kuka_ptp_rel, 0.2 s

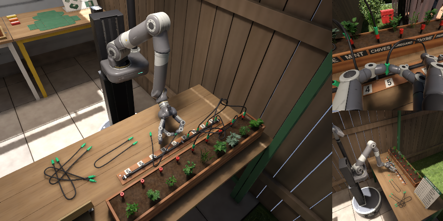R joints -26 46 -10 132 43 -71 124, 653 70 923, 90 -11 -42, -18 -97 -13, 4, tips 0 -16 158, 30 95 176, 0 12 161, -30 95 176. Torso joints 800. Base. Camera 1258 -405 1873, -59 39 -70, 52 85 4

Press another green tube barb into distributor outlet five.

PTP_REL {A1 -4.34, A2 9.07, A3 -1.03, A4 -5.04, A5 13.17, A6 -13.16, A7 3.36}
GRIP(0.0)
